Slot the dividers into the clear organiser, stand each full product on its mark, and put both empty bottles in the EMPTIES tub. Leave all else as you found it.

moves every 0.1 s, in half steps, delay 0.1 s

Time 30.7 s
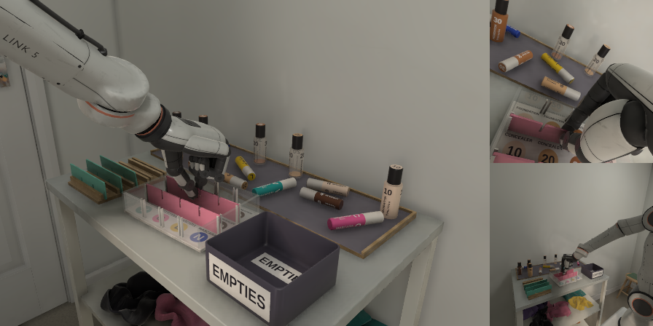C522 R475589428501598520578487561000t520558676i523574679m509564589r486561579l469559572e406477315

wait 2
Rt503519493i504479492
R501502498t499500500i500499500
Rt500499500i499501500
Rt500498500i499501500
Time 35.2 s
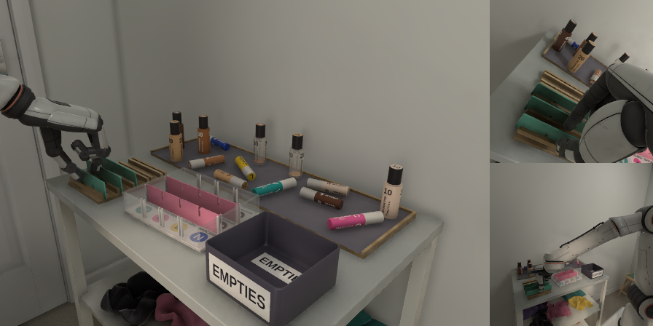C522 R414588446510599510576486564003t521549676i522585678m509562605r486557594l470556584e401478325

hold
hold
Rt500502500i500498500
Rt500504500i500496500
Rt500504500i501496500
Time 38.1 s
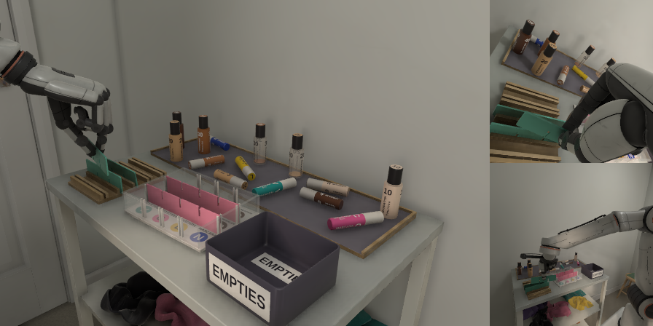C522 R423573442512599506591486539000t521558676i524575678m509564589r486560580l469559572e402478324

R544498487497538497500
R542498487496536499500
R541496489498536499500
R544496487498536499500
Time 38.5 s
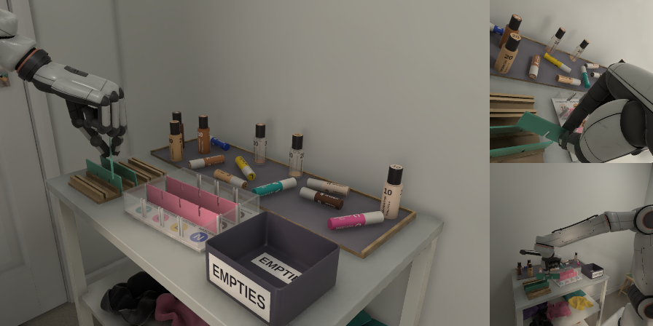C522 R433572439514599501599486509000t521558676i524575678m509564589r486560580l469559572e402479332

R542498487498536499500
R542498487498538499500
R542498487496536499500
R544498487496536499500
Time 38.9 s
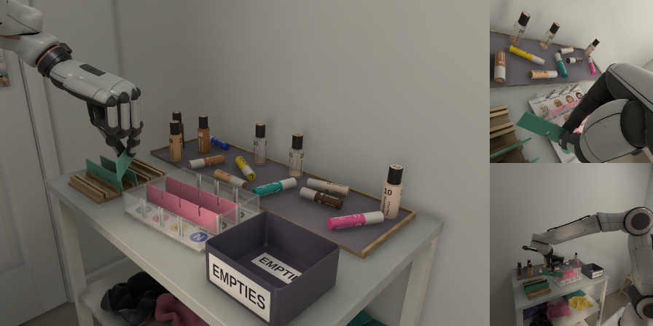C522 R441572436514599496598486485000t521558676i524575678m509564589r486560580l469559572e403482340

R544496487498536499500
R542496487498536499500
R543496485498536499500
R543498485497536501500
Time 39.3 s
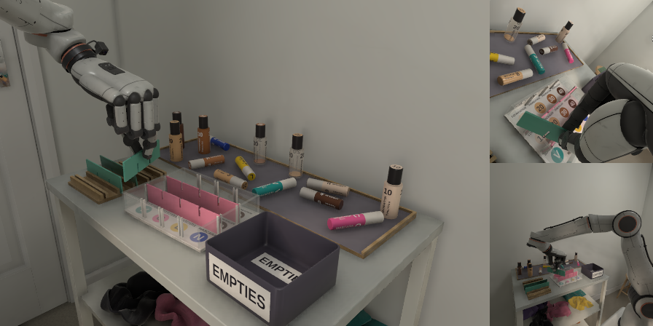C522 R450571434512599491590486459000t521558676i524575678m509564589r486560580l469559572e406485348

R542498487497536501500
R541500489498534499500
R539504488498530499500
R533510487497526501500
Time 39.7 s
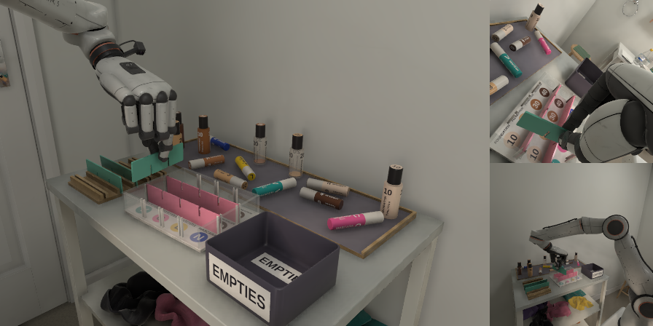C522 R460572431508599487575486436000t521558676i524575678m509564589r486560580l469559572e410489356

R524514488497520501500
R514516493498512499500
R506514496501506498500
R503508497
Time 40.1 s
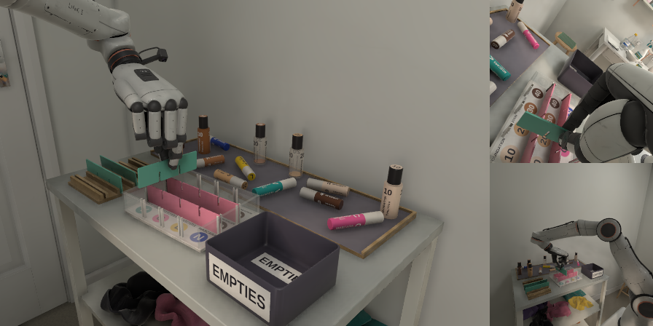C522 R462575430507599486570485430000t521558676i524575678m509564589r486560580l469559572e413492360

R501500496500500500500
hold
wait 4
R500498496
hold
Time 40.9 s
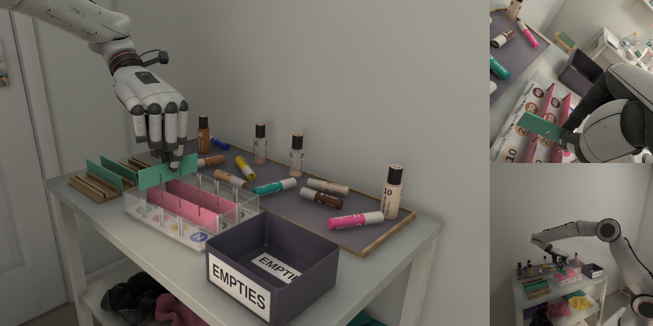C522 R462575430507599485570485430000t521558676i524575678m509564589r486560580l469559572e413492360

hold
hold
R501504498
R502510501501502498500
R503514499
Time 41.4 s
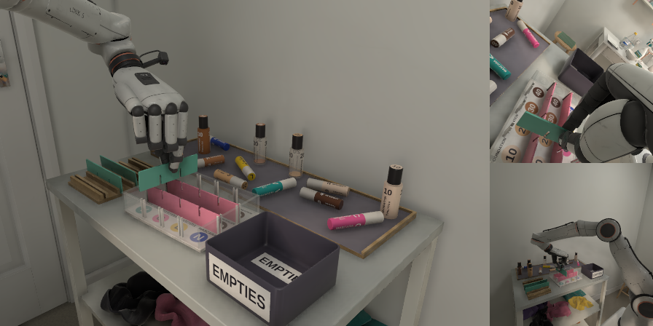C522 R462577430507599485569484429000t521558676i524575678m509564589r486560580l469559572e413492360

R501514498
R502508501
R503504503
R503504499503500497500
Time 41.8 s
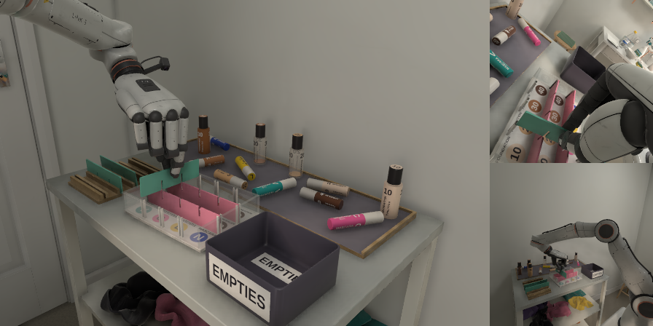C522 R463579431508599486569484429000t521558676i524575678m509564589r486560580l469559572e413493362

R500506496506500496500t506536483r499501499
R498508495509500495500
R498512495509500495500
R498516495
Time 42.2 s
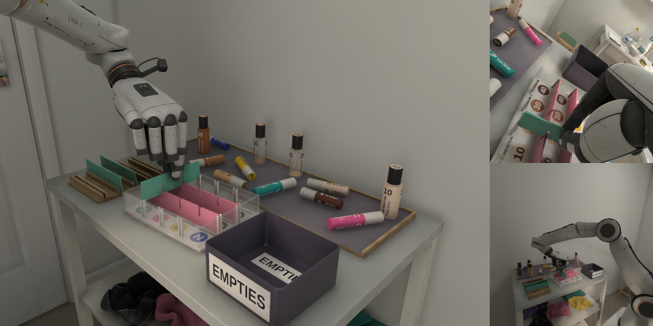C522 R463582430511599491568485428000t522558676i524575678m509564589r485561579l469559572e412491359

R499518497
R501524498
R501526498
R499522497
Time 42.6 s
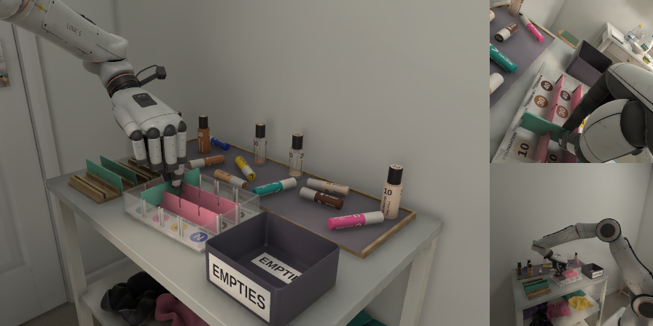C522 R463587430512599491568485428000t522558676i524575678m509564589r485561579l469559572e412492360

R499516497
hold
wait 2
Rt505527489i505472487
R501498498t501509497i501490497
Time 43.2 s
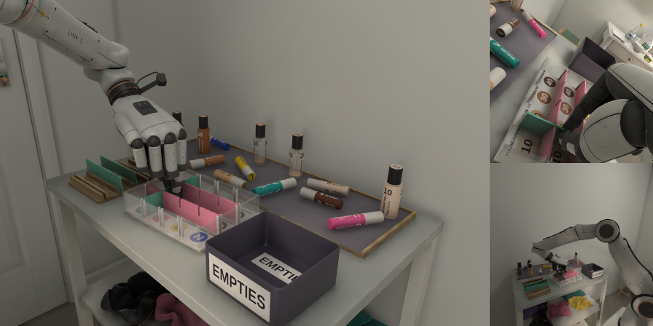C522 R463589430511599491568485428000t521557676i523576678m509564589r485561579l469559572e412493361

Rt500499500i500501500
R499498497t500499500i500501500
Rt500499500i500501500
R499496497t500498500i500501500
R501490498t501494500i500505499m500499502r500499502l500499502
R501480498t500494500i499507499m500500503r501496504
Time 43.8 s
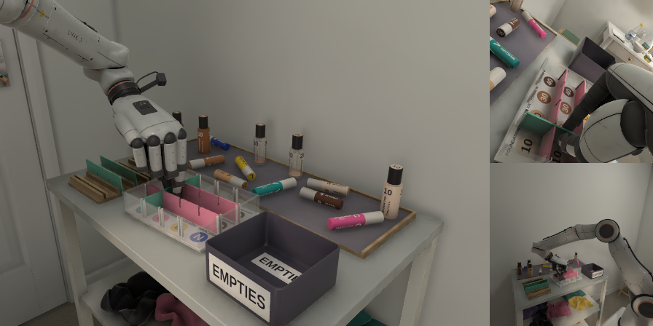C522 R462588430511599491568485428000t521554676i523579678m509564590r485560580l469559572e412492361

R499462497501498498500m500498510r500498508l501497507
R496450499501496498500m500499506r500499506l501498504
R485458505500486500500i500500501m499499510r500500504l501498507
R474478511499474502500t500499501m499500507r500500503l501499506
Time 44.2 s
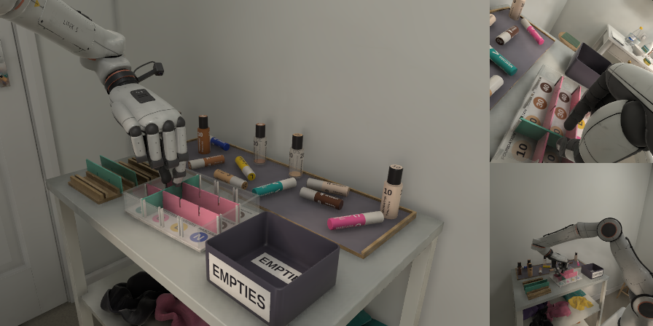C522 R462580431512599492570485430003t521550676i522585678m509562598r486558587l469556578e411490357

R466492514500466500500i500499500m499500506r500500503
R462496515501464498500r500500503
R462498515500462500500m500500501r500500503l501500501
R462498515500462500500r500500503
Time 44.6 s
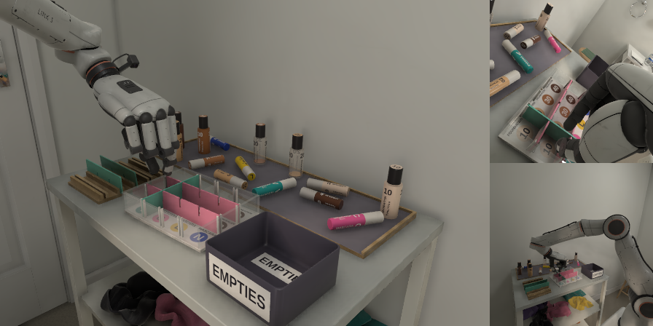C522 R454579434514599494586485451003t521548677i523584678m508562605r486558591l470555584e406487351

R462498515500464500500l500500501
R461498517502464501500
R464498516502462501500
R464498516502462501500
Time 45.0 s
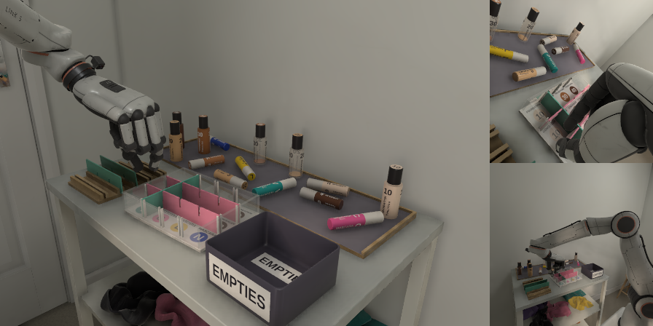C522 R446579439515599498596485477003t521549677i523584678m509562605r486558593l469555585e403484345

R463498517502462501500
R464500516500462500500
R462500515500462500500
R464498516501462503500
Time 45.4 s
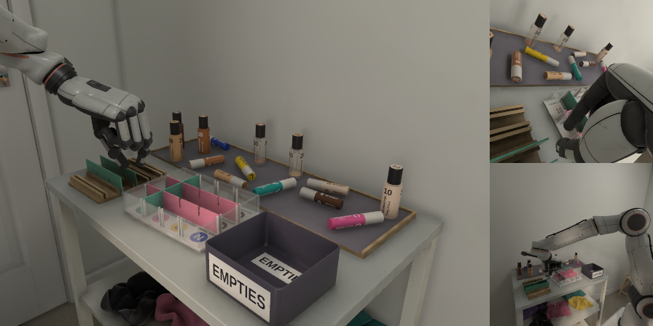C522 R438580443515599502599485506003t521549677i523584678m509562605r486558593l469555585e402481338

R464498516501462503500
R464498516502464501500
R464498516502464501500
R465498516502462501500
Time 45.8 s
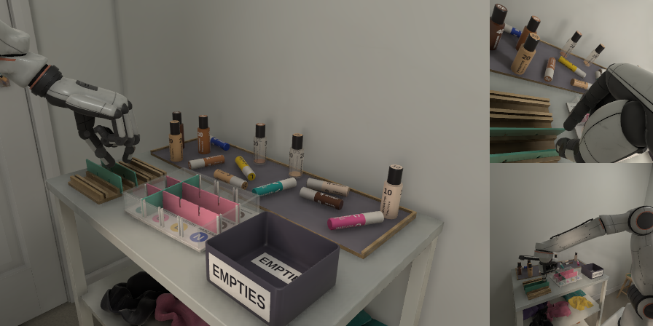C522 R428580448513599506592485537003t521549677i523584678m509562605r486558593l469555585e402480332

R465500516502464501500
R466500514500466500500
R473498513499470502500
R481498510501476503500
